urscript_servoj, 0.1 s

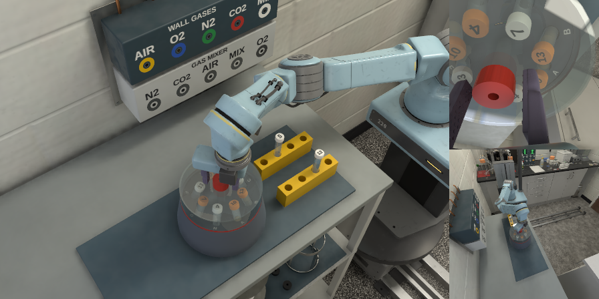R joints 25 89 121 58 143 -159 -120, 715 -31 161, -1 1 -100, -63 78 1, 52. Torso joints 529. Base. Camera 1034 399 966, -35 -50 -79, -82 58 -1
servoj([0.4415, 1.5519, 2.1136, 1.0134, 2.5037, -2.7748, -2.0965])
rq_move(73)
set_torso([0.529])
set_base([0.000, 0.000, 0.0000])

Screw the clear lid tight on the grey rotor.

servoj([0.4377, 1.5521, 2.1188, 1.0017, 2.4972, -2.7771, -2.1015])
